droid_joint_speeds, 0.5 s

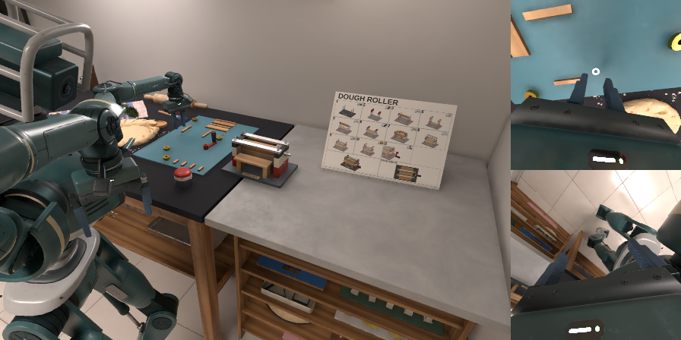R joints 152 40 -105 140 -37 76 -36, 199 -120 1133, 0 0 -100, -84 -54 0, 110. L joints 93 112 -93 66 -90 89 -94, 151 750 959, 1 -1 -100, -75 -66 0, 30. Torso joints 404. Base. Camera 469 -648 1573, 2 85 -52, 100 -2 0

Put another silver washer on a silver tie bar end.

[0.00, 0.00, 0.00, 0.00, 0.00, 0.00, 0.00, 0.00, 0.00, 0.00, -0.10, 0.02, 0.03, -0.10, 0.01, 0.76, -0.001, 0.000, 0.000, 0.000]
